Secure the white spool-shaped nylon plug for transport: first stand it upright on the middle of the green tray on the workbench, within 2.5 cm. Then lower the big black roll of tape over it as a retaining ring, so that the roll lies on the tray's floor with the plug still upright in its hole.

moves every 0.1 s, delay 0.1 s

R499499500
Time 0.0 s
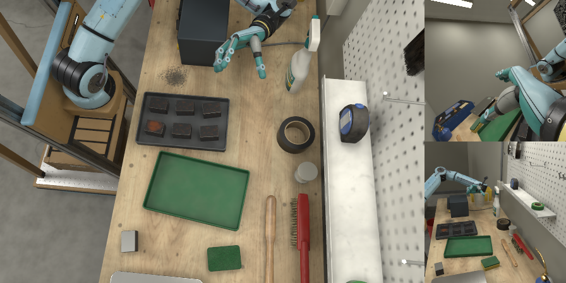C570 R521663357496514401410457497096t515488623i521606624m504606625r487607622l472604602e463645447

R500502495t500503501i500497501m500496500r500496500l500497501
R501507489501499500500t500507501i500493501m500493500r500493500l500495503
R503514478503496499500t500510501i500490501m500490500r500490500l500493504
R506520468507493498500t500506500i500495500m500495500r500495500l500494503
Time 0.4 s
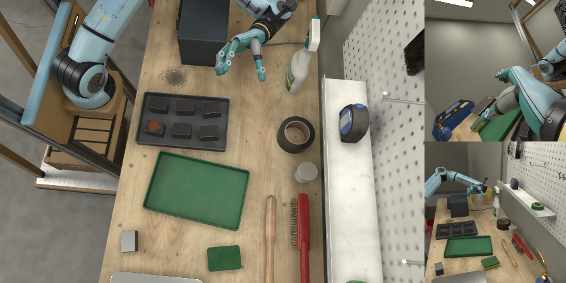C570 R521665354497515401410457496092t515493624i521600626m504601625r488601622l472601604e464645446

R509525460511489496500t500505500i500496500m500495500r500495500l500498501e505488487
R512528458514486495500t500506501i500497500m500498500l500498501e503484486
R514529460515484495500t500517501i500491501m500495500
R517530462516483496500t500501500i500501500m500499500l501499500
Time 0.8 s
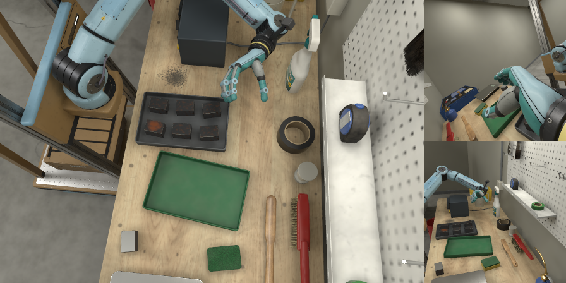C570 R526674341511527404410463479078t515501625i521594626m504595625r488595622l472596606e466642442

R521530464516483496500t500496499i500502500e504470470
R524531466516483495500e506471467
R527531468516483495500l499502499e508477468
R529531471516483495500t500498500e510484472
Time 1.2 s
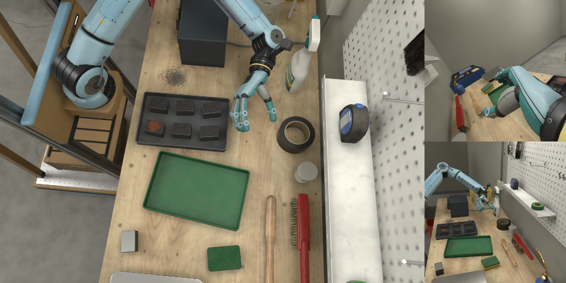C570 R534686329531543415415474455078t515501624i521594626m504594625r488595622l473593608e468634433

R532530474516483495500l499503499e511488473
R534530477516483495500e512490472
R537530480515484496500e515494471
R539529483514485496500e517498470
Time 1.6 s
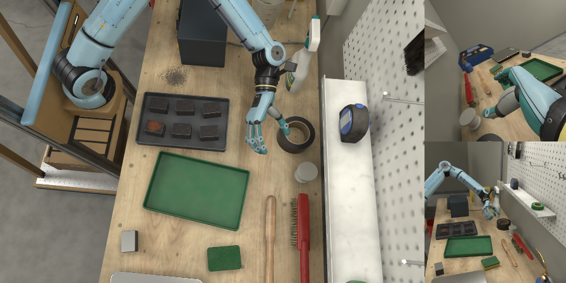C570 R546698320549555432424489436079t515500624i521594626m504594625r488595622l472595607e473630423

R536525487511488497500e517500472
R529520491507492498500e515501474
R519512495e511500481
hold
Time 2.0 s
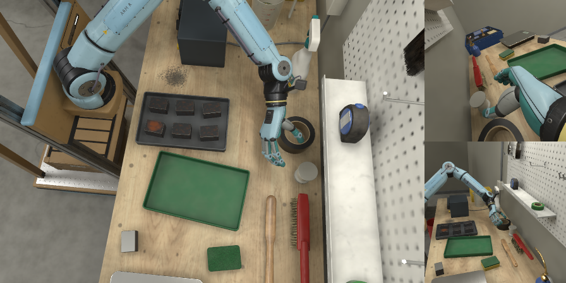C570 R559707316559560446433499426079t515500624i521594626m504594625r488595622l472595607e479630414

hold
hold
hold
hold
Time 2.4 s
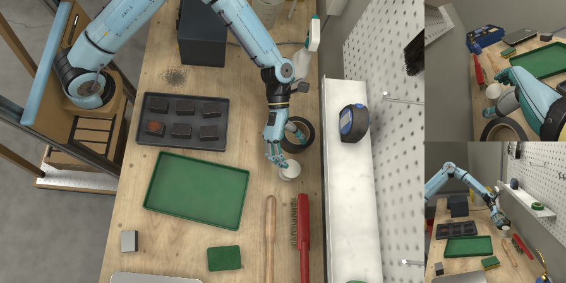C570 R560708316559560447433500425079t515500624i521594626m504594625r488595622l472595607e480630411

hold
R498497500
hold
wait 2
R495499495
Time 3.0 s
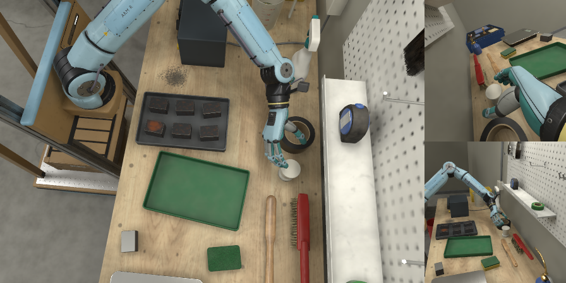C570 R560708316559560447433500425079t515500624i521594626m504594625r488595622l472595607e480629411

R491502488
R490512480
R492523476
R498533479500499500500
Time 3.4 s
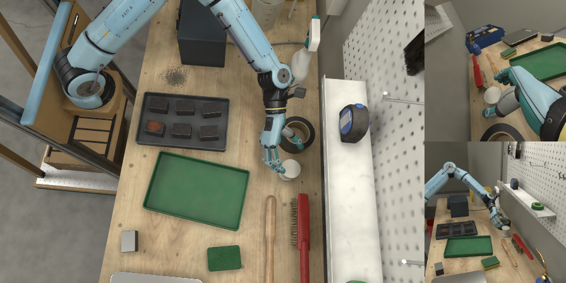C570 R558710311559560447433500425079t515500624i521594626m504594625r488595622l472595607e481630410

R504535484t500502500m500498500r500498500l500499501e521529497
R507530490t500505500i500497500m500495500r500495500l500496502e518527498
R505521494e513520498
R502511497t500505500i500497500m500495500r500495500l500497501e507511499
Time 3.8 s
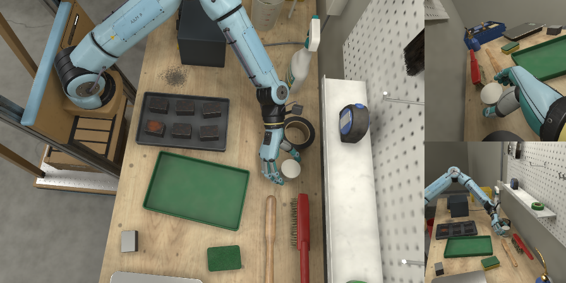C570 R559722305560560447434499425074t515503624i521592626m504591625r488591622l472593608e487639409

Rt500505500i500497500m500495500r500495500l500496501
Rt500505500i500497500m500495500r500495500l500496500
R499499500t500504500i500497500m500495500r500495500l500498500
Rt500504500i500497500m500495500r500495500l499501499
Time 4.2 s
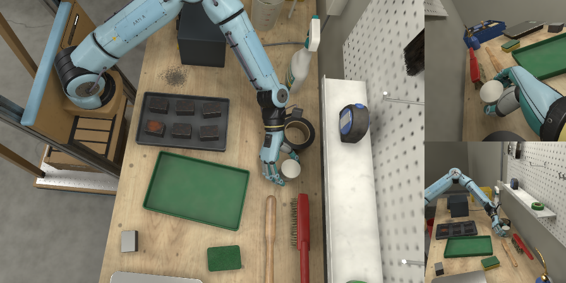C570 R560724305560560447434499425063t515508624i521589626m504585625r488585622l473584611e489641408

Rt500504500i500497500m500495500r500495500l499503498
Rt500504500i500497500m500495500r500495500l499503498
Rt500504500i500496500m500495500r500495500l499506498
Rt500504500i500496500m500495500r500495500l499508498
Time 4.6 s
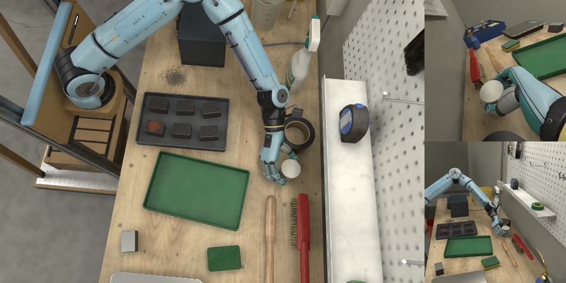C570 R560724305560560447434499425054t515513624i521585626m504579625r488579622l473582611e489641408

Rt500499500i500496500m500495500r500495500
Ri500496500m500495500r500495500
Rt500498500i500495500m500495500r500495500
Ri500495500m500495500r500495500
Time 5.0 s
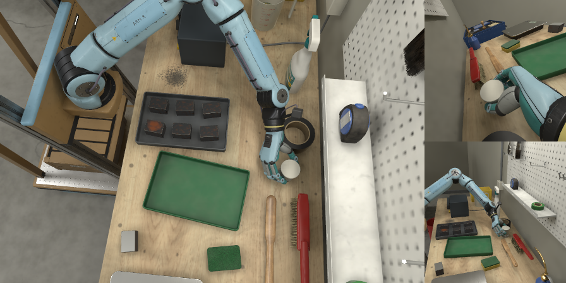C570 R560724305560560447434499425048t515513624i521580626m504573625r488573622l472590609e489641408

Ri500495500m500495500r500495500
Ri500494500m500501500r500495500
Ri500494500r500495500
Ri500494500r500495500
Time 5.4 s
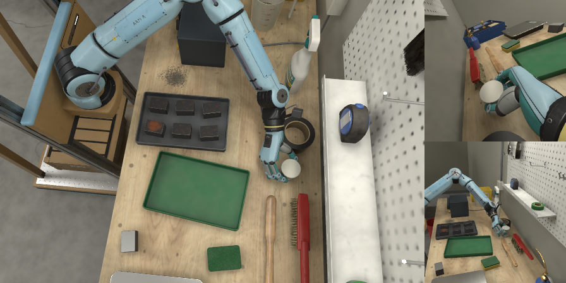C570 R560724305560560447434499425044t515512624i521573626m504570626r488567622l472590609e489641408

Ri500494500r500495500
Ri500494500r500499500
Ri500493500
Rt500507500i500497499m500498500
